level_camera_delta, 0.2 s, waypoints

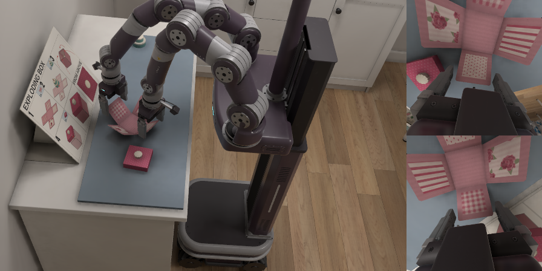R -219 1252 1198, 3 100 -3, -55 -1 -83, 94. L -74 1253 1102, -2 100 2, 55 -1 83, 94. Base. Camera 1315, 7 76 65, 100 -9 0

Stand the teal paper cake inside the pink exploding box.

R498498501 L502498499 B500500500
